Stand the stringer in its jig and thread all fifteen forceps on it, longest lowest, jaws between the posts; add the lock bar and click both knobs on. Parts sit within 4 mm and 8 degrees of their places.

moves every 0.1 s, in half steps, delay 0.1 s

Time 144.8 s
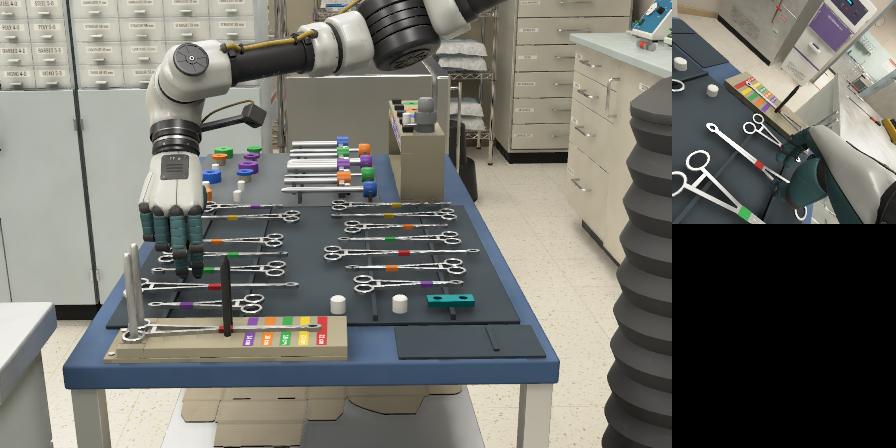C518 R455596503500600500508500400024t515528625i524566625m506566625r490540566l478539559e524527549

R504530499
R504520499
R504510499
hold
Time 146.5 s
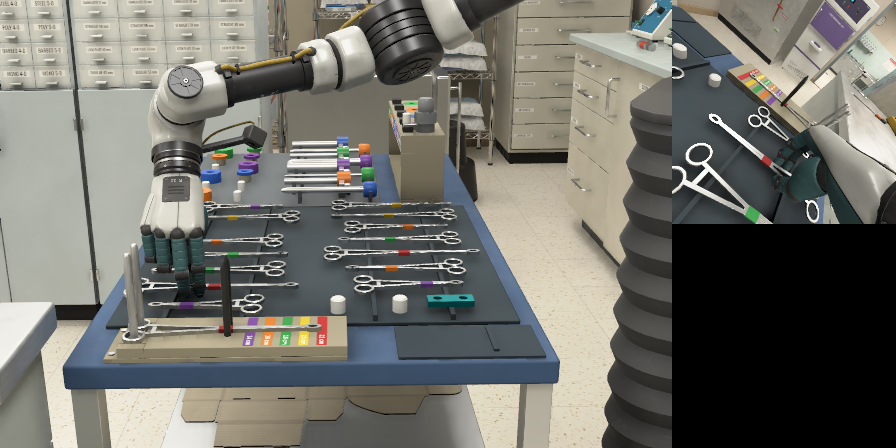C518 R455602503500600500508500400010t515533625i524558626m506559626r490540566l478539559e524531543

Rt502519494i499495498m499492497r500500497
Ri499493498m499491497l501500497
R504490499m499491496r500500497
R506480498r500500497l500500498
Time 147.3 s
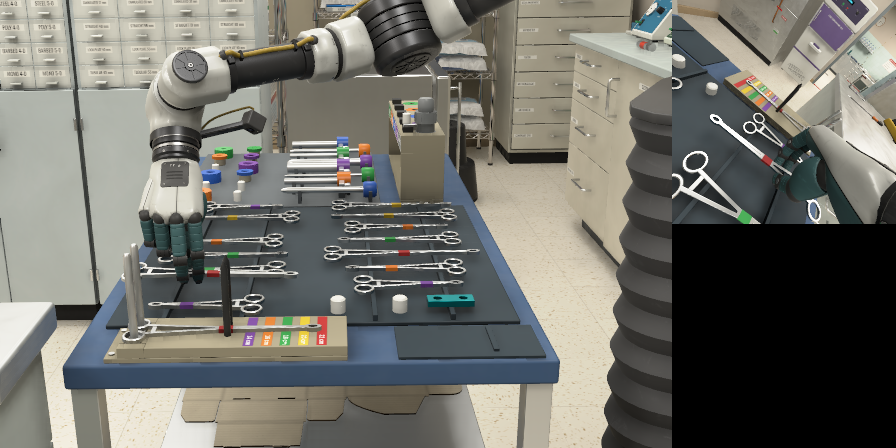C518 R455595502500600500509500400008t515536625i524559625m506559625r490540560l479540554e524529547

R528398440500486500500
R532396429500484500500
R532394423500484500500r499501498l500501498
R532402429500486500500
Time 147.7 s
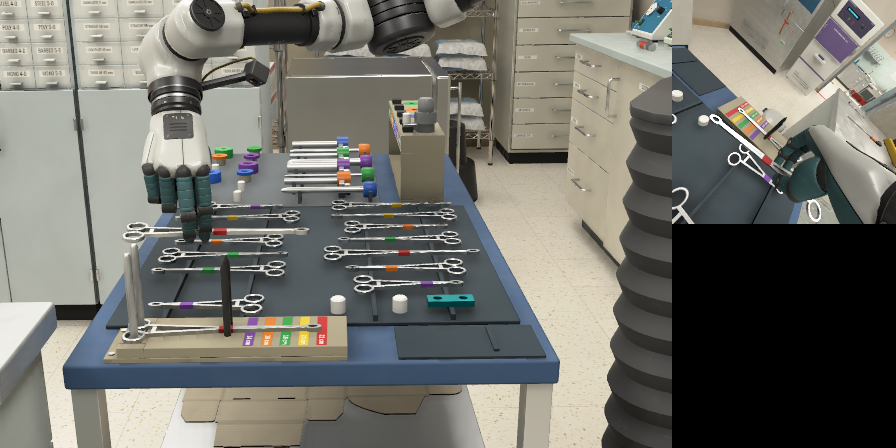C518 R459580493500600500516500401008t515536624i524559625m506559625r491541558l479541553e523522552

R528414437500488500500
R522436455499490498500r500502499
R514458473
R508478488
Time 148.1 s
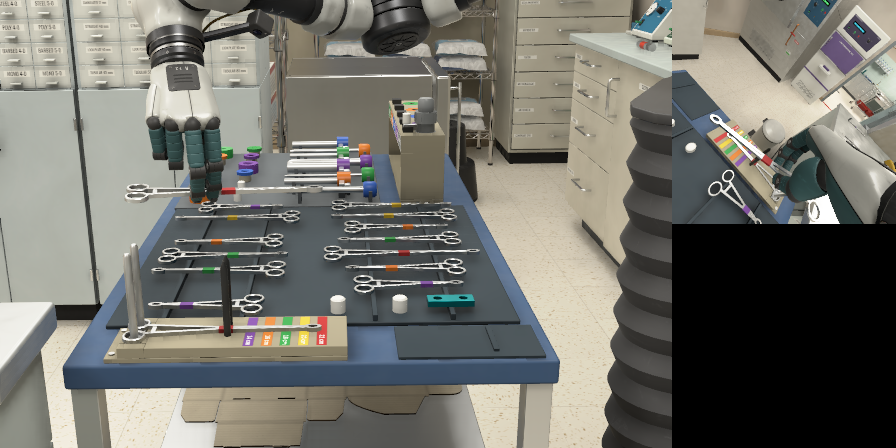C518 R464563480500600500525500403008t515536624i524559625m506559625r490543556l478541551e521521548

hold
hold
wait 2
B500500499
B502502489
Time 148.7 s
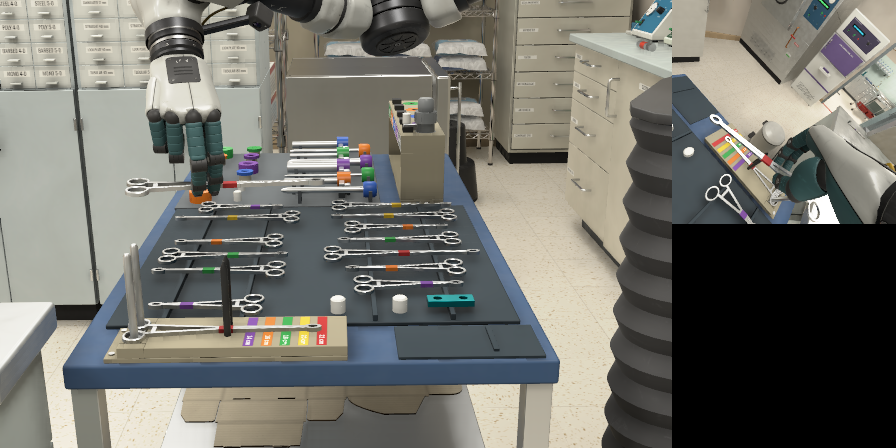C518 R464562479500600500525500403008t515536624i524559625m506559625r490543556l478541551e521522546

B505504471
R504496499 B508506454
B510507446
B509507451
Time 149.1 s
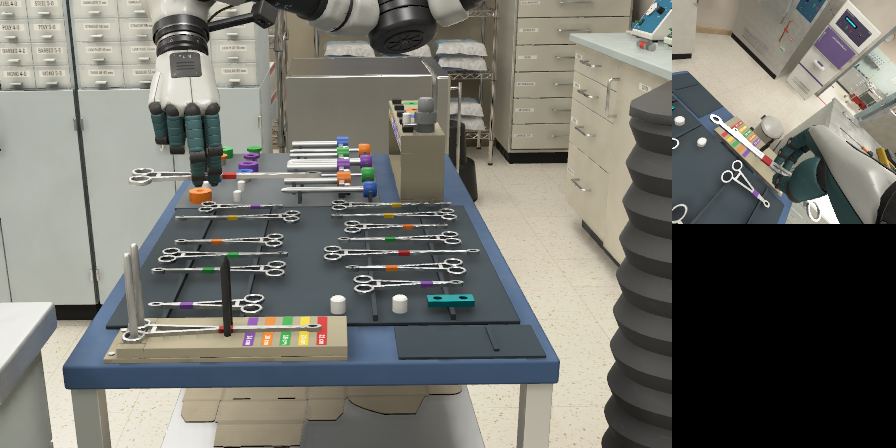C518 R463562492500600500516500401008t515536624i524559625m506559625r490543556l478541551e524522552

B507506464
hold
hold
Rt500516495i498492497
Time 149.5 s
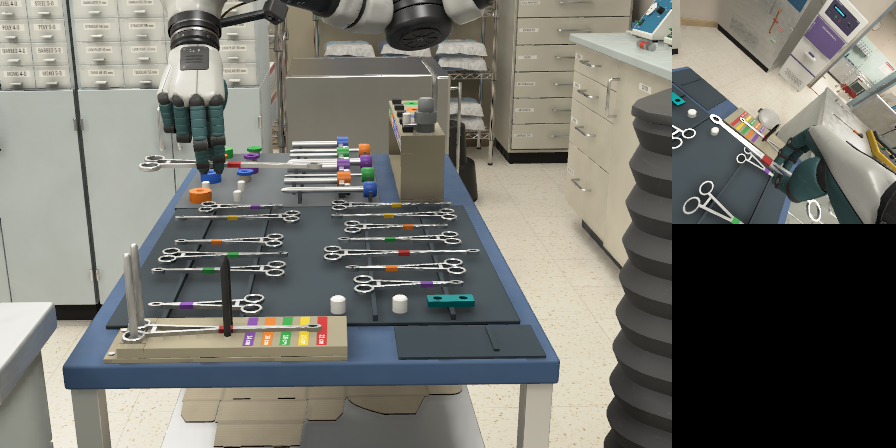C518 R463562503500600500508499400008t515536624i524559625m506559625r490543556l478541551e530522560

hold
hold
R504494499501498502500
hold
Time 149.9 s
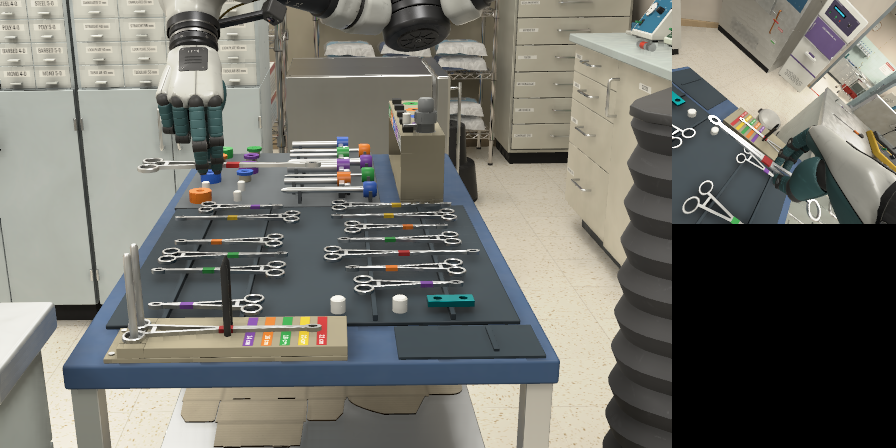C518 R463562503500600499508499400008t515536625i523558625m506559625r490543556l478541551e530522560

hold
hold
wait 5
R503496495
R504498486
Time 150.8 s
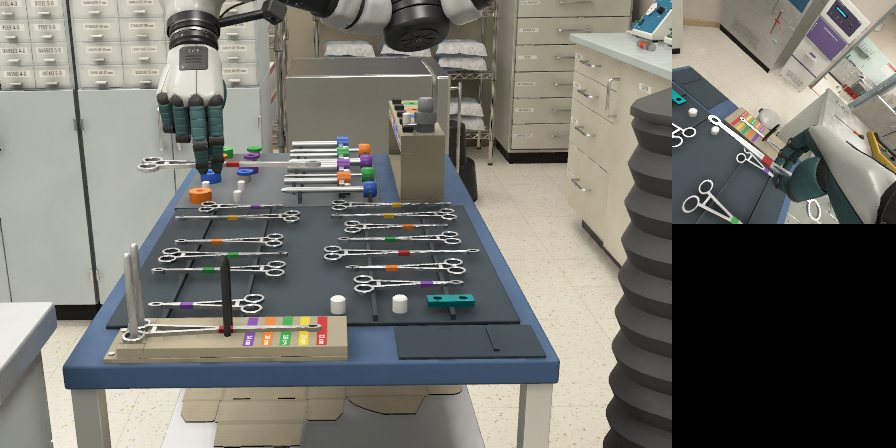C518 R463562503500600500509500400008t515536625i523558625m506559625r490543556l478541551e530522560

R504502465500502500500
R505506441
R504510415500504500500
R503514401
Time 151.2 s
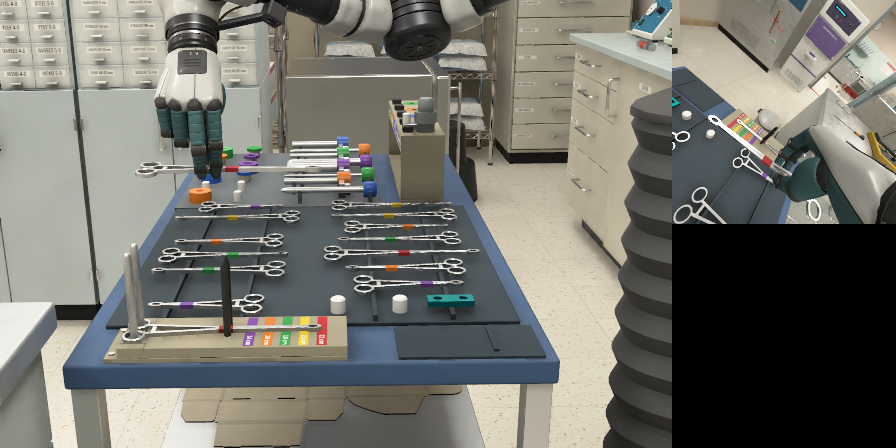C518 R463563498500600500508500400008t515536625i523558625m506559625r490543556l478541551e530525555

R503516392500504500500
R503520392
R503528408
R503542429500502503500
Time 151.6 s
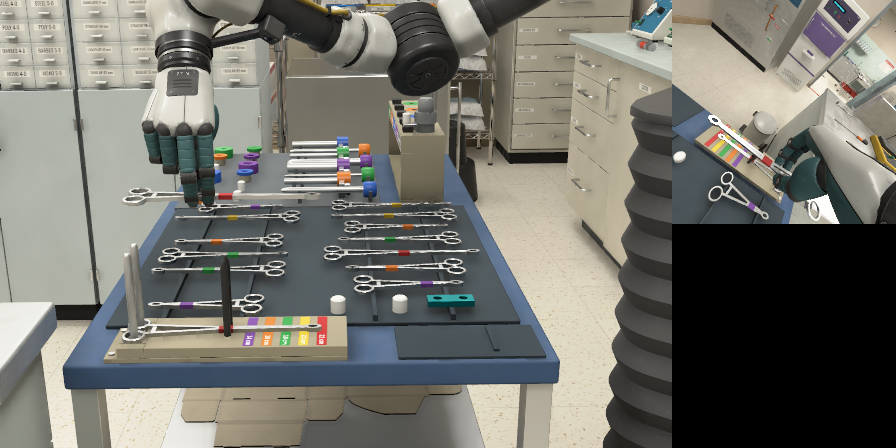C518 R463567479501600500506500400008t515536625i523558625m506559625r490543556l478541551e529534535

R504560458
R504576481
R503586495500500500500
R503590500
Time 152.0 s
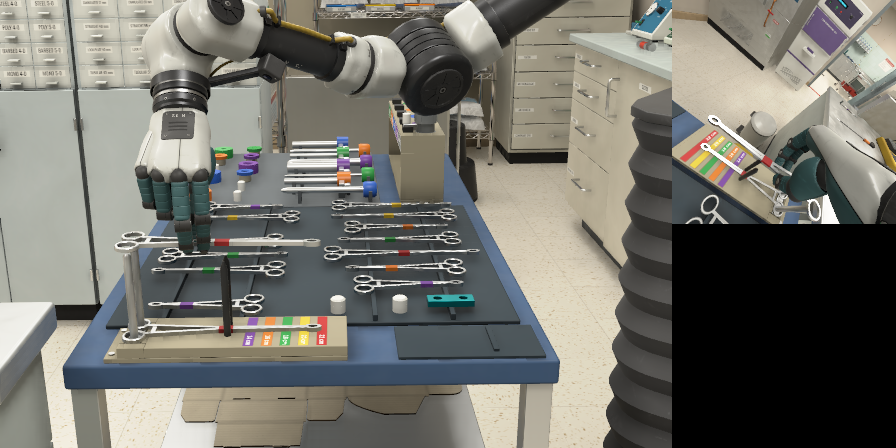C518 R463577469500600500505500400008t515536625i523558625m506559625r490543556l478541551e531538524

R504582502
R506570500
R506552500
R503534500
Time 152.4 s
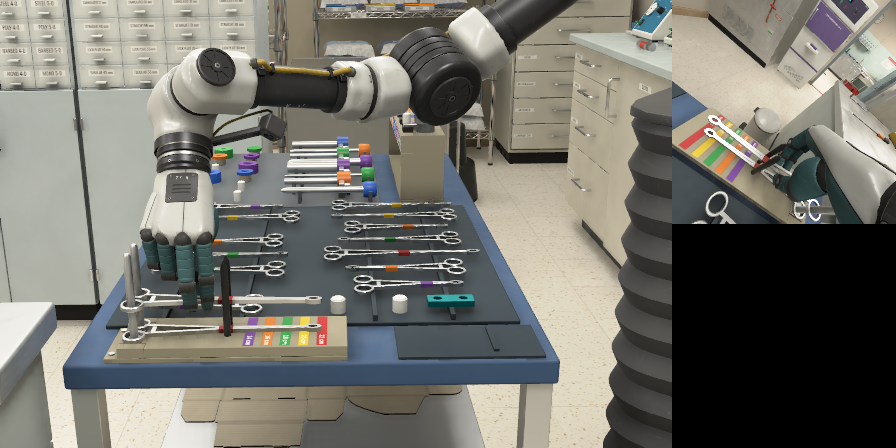C518 R463594469500600500506500400008t515536625i523558625m506559625r490543556l478541551e533540520

R503518500
hold
hold
R504496502
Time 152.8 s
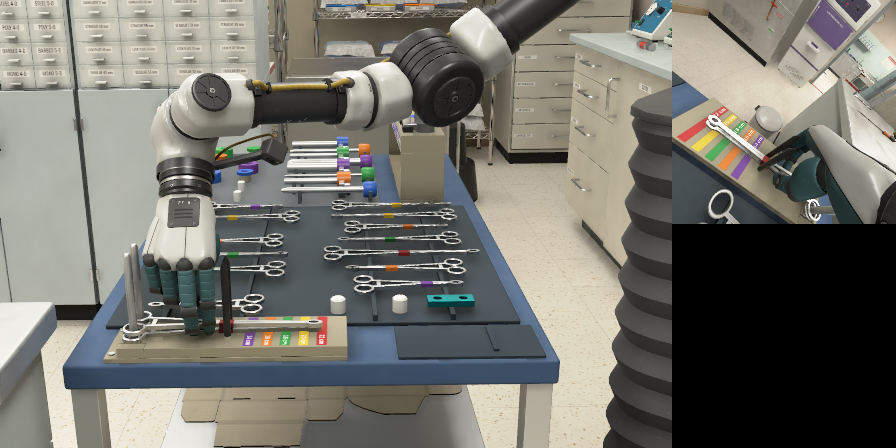C518 R463599469500600500506500400008t515536625i523558625m506559625r490543556l478541551e533540518

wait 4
R503494503
hold
hold
hold
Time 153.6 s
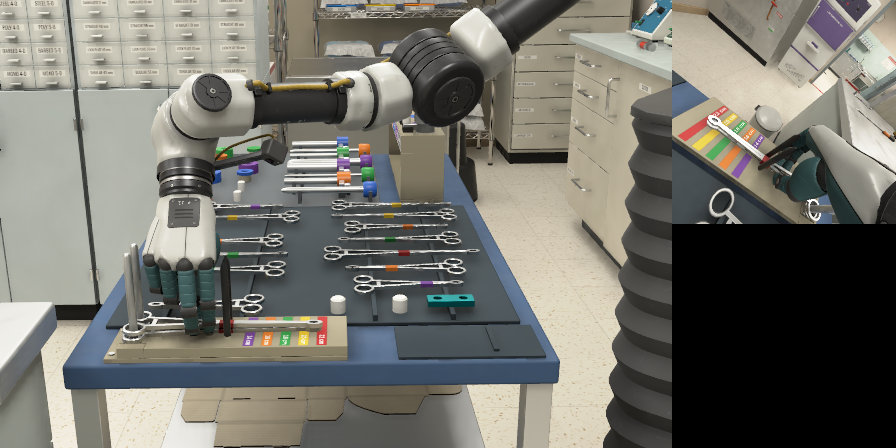C518 R463599469500600500505500400008t515536625i523558625m506559625r490543556l478541551e533540518

Rt500512496i500495498m500494498
Rt500504499i500498499m500498499
Rt500499500i500501500m500501500
R504494502t500497500i499503500m500503500
R504490502t500495500i500505500m500505500
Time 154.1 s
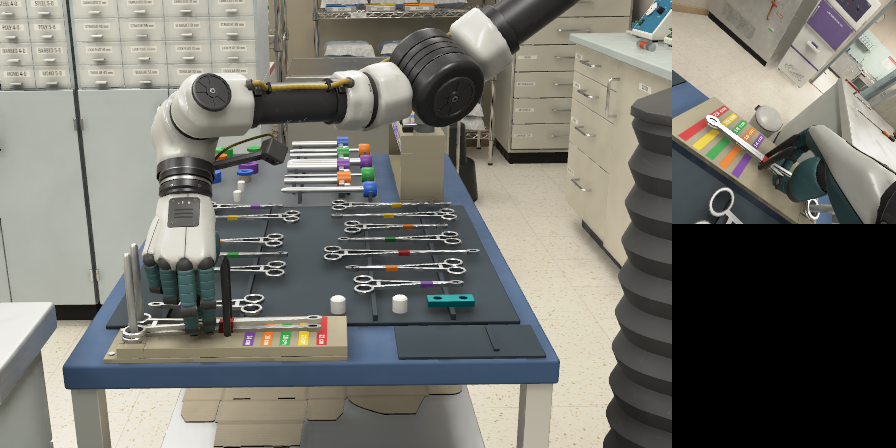C518 R463599469500600500505500400010t514534625i523559625m506560626r490543556l478541551e533540518

R504482502t500492499i500508500m500508499r500498504l500500503
R504462499t501494499i501505500m500505499l500499503
R504438499t501497500m500502500r500498507l501498506
R506408498r500500504l500499504
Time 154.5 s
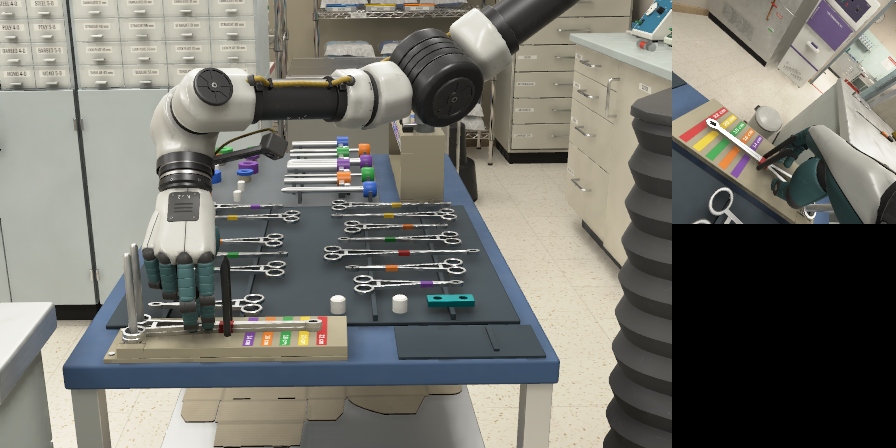C518 R463598469500600500505500400022t514529624i523565625m506566625r490542558l478541552e533540520

R512388498500498500500r500500502
R527382498500492500500r500500502l500500502
R547394497500484500500
R575428502499476498500r500500502
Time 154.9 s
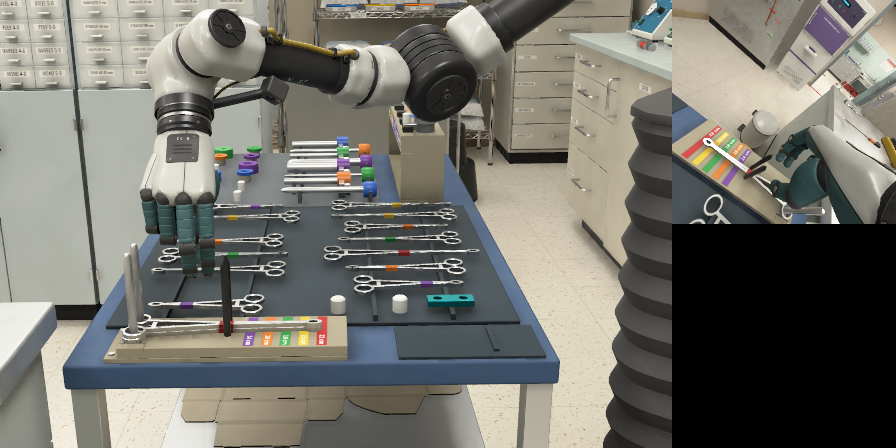C518 R464579469500600500507500400024t515527625i524566625m506567626r490541563l478540557e532539525

R594468509499474498500r500500502l501500501
R607512525500474497500
R608542537502476499500r500499501
R605562550500478500500r500499501l500499501
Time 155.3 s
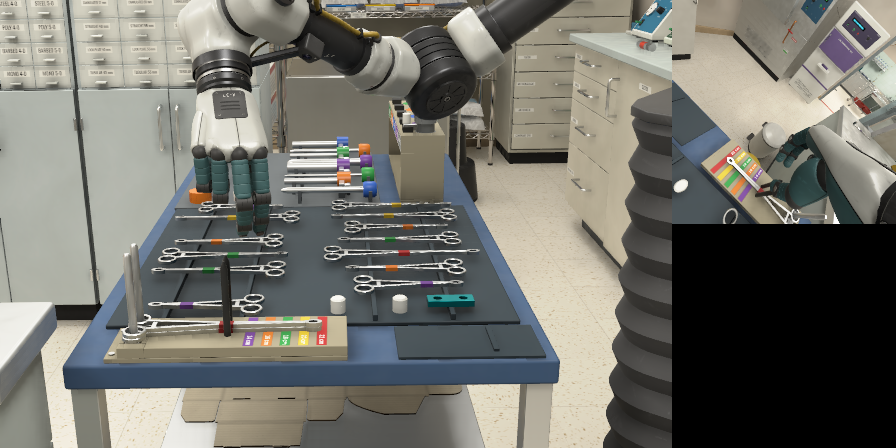C518 R480571470499600500522500402024t515527625i524566625m506567626r490541565l479540559e535541538

R605570556499480498500
R604570561499482498500
R600564562499484498500
R589554559499488498500
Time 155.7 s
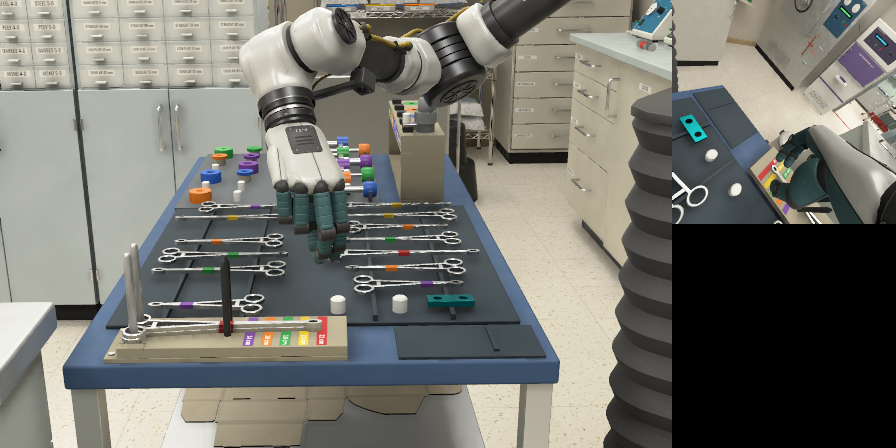C518 R499583480499600500535500406024t515527625i524566625m506567626r490540566l478539560e542540560

R573544549499490498500
R550528531
R527516516502496499500
R511504504
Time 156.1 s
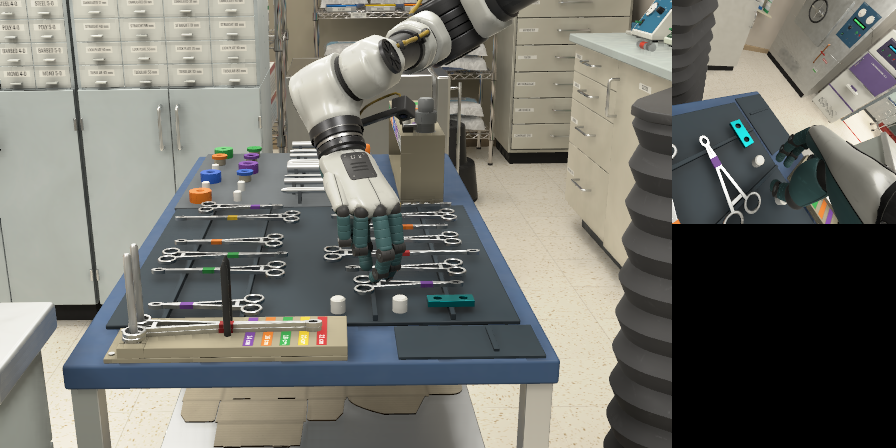C518 R513592490500600499541499409024t515527625i524566625m506567626r490540566l478539560e544529576

hold
R502498499500500500500
hold
hold
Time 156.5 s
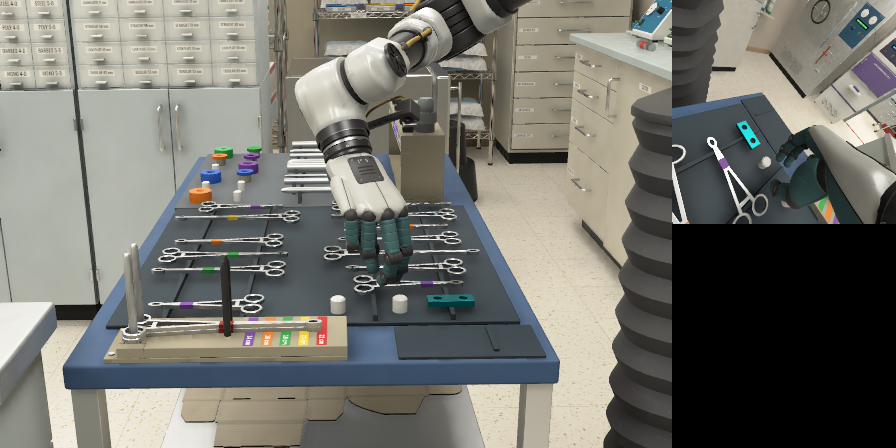C518 R514593491500600500542500409024t515527625i524566625m506567626r490540566l478539560e544528576

hold
hold
R500498497
R499500496
hold
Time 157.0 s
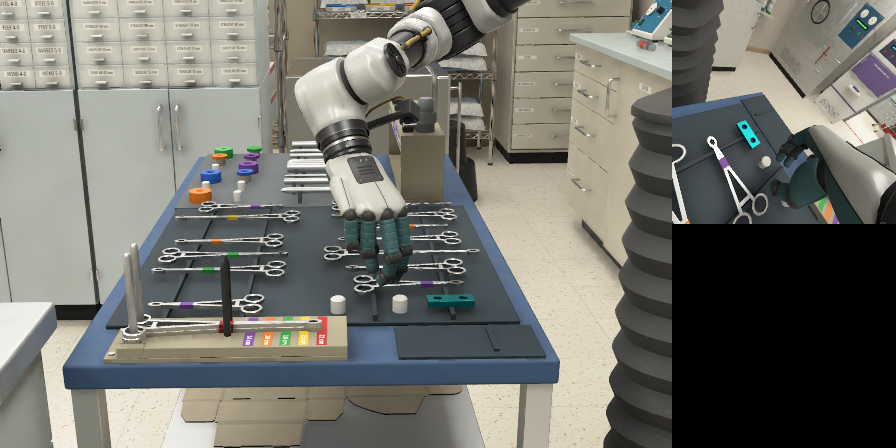C518 R514593491500600500542500409024t515527625i524566625m506567626r490540566l478539560e544528576

hold
hold
B500500499
B500500491
B501500475
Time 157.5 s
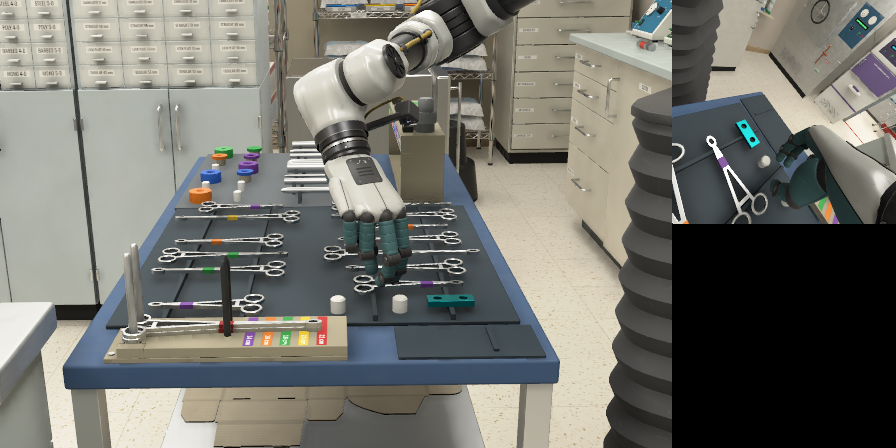C518 R514593491500600500542500409024t515527625i524566625m506567626r490540566l478539560e544529576

B501500457
B501500443
B501501434
B502501431
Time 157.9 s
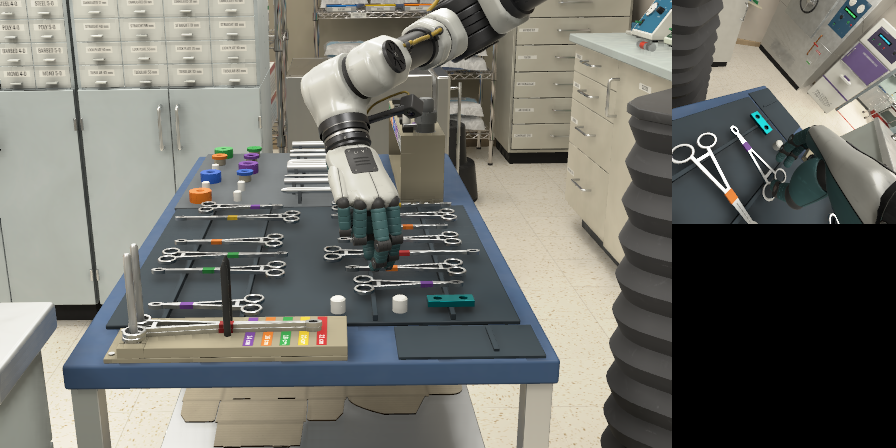C518 R513594503500600500532500405024t515527625i524566625m506567626r490540566l478539560e553529585

B502501432
B502500442
B501500454
B500500471
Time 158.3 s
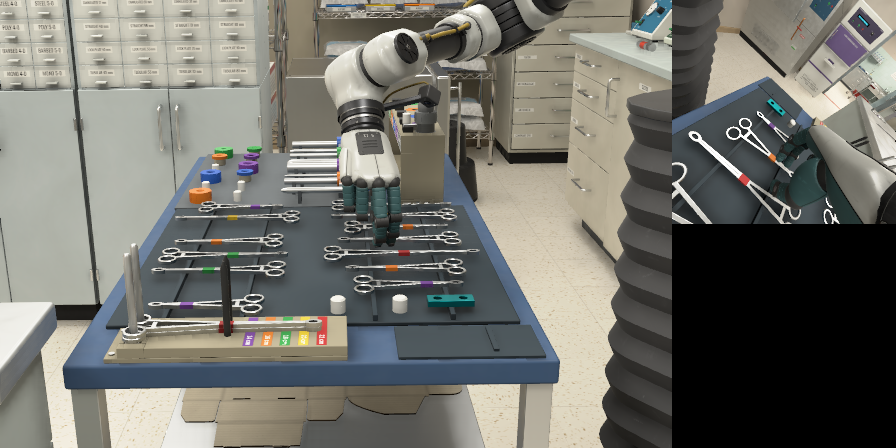C518 R516593528500600500512500401024t515527625i524566625m506567626r490540566l478539560e570529598

hold
hold
hold
hold
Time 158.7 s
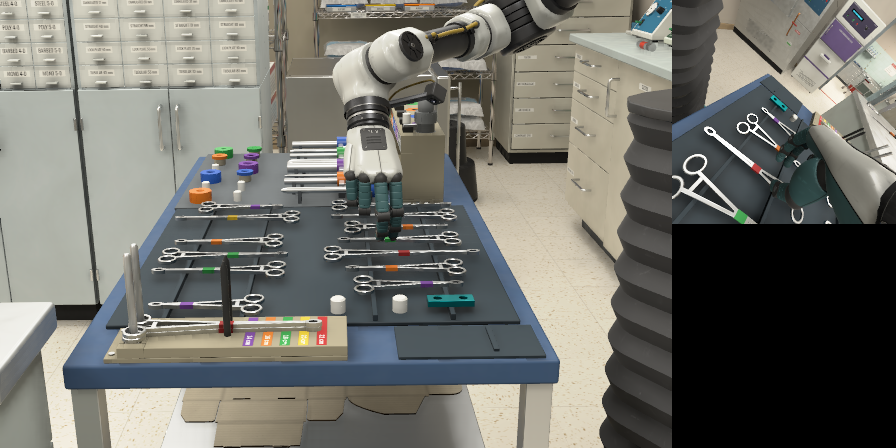C518 R517593532500600500509500400024t515527625i524566625m506567626r490540566l478539560e575529602

hold
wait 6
R502502499
R501508502
R501520504500502500500
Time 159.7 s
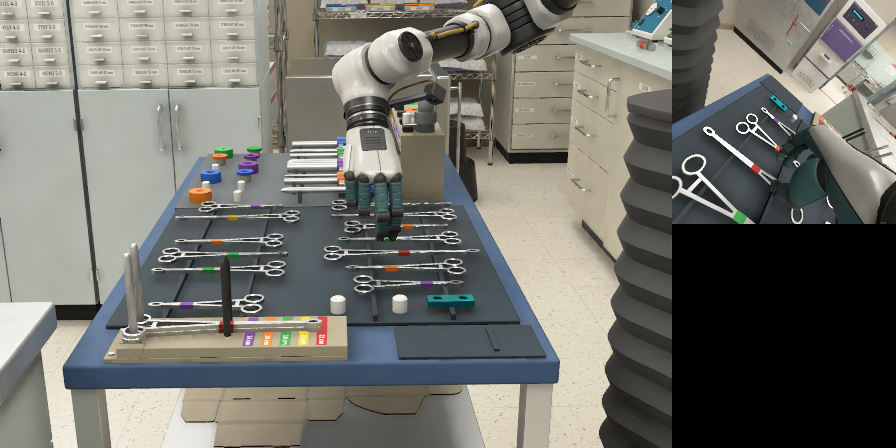C518 R517594532500600500509500400024t515527625i524566625m506567626r490540566l478539560e575529601

R502530506
R501534504
R501532502
R499522498
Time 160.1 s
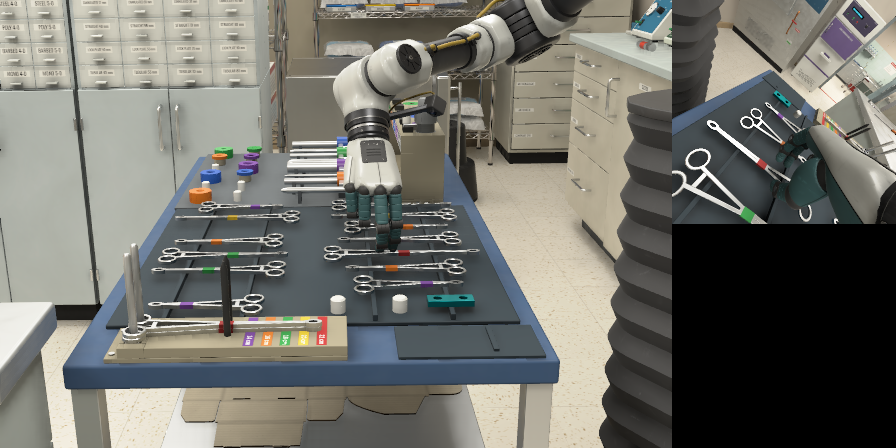C518 R517599533500600499508499400024t515527625i524566625m506567626r490540566l478539560e577534600

R500512497
hold
hold
hold
